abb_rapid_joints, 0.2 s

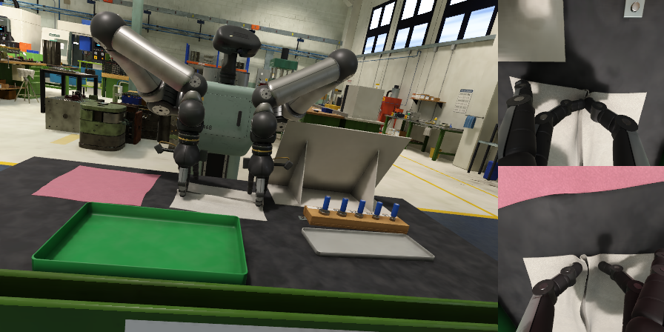R joints 128 25 -120 122 -62 22 9, 434 -104 889, 0 0 -100, -100 9 0, 24, tips 0 -7 146, 23 103 129, 0 35 147, -23 103 129. L joints 131 21 -125 120 -61 24 -3, 447 124 888, 0 9 -100, 100 -8 0, 0, tips 0 12 143, 23 -84 143, 0 -1 140, -23 -81 144. Torso joints 603. Base. Camera 1319 -55 1231, -95 15 -26, 11 98 15
T_ROB_R: MoveAbsJ [128.1,24.7,-119.9,122.2,-61.6,22.3,9.0], vmax, fine, tool0;
T_ROB_R: g_MoveTo 23.8;
T_ROB_R: Set_thumb [0.0,-6.9,145.9];
T_ROB_R: Set_index [23.0,103.1,128.7];
T_ROB_R: Set_middle [0.0,34.6,146.6];
T_ROB_R: Set_ring [-23.0,103.1,128.7];
T_ROB_L: MoveAbsJ [131.1,20.8,-125.4,119.5,-61.1,24.4,-2.7], vmax, fine, tool0;
T_ROB_L: g_MoveTo 0.0;
T_ROB_L: Set_thumb [0.0,12.5,143.0];
T_ROB_L: Set_index [23.0,-83.6,143.3];
T_ROB_L: Set_middle [0.0,-0.5,139.9];
T_ROB_L: Set_ring [-23.0,-80.8,143.9];
Set_torso [602.8];
Set_base [0.0,0.0,0.0];

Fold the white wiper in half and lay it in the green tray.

T_ROB_R: MoveAbsJ [127.8,24.6,-120.1,122.2,-61.5,22.3,9.0], vmax, fine, tool0;
T_ROB_R: g_MoveTo 0.0;
T_ROB_R: Set_thumb [0.0,7.1,138.9];
T_ROB_R: Set_index [23.0,98.1,132.7];
T_ROB_R: Set_middle [0.0,12.6,141.6];
T_ROB_R: Set_ring [-23.0,98.1,132.7];
T_ROB_L: MoveAbsJ [130.8,20.8,-125.6,119.5,-61.0,24.2,-2.7], vmax, fine, tool0;
T_ROB_L: Set_thumb [0.0,-7.5,132.9];
T_ROB_L: Set_index [23.0,-89.3,139.5];
T_ROB_L: Set_middle [0.0,18.4,128.8];
T_ROB_L: Set_ring [-23.0,-77.8,145.0];
Set_base [-0.2,0.0,0.0];
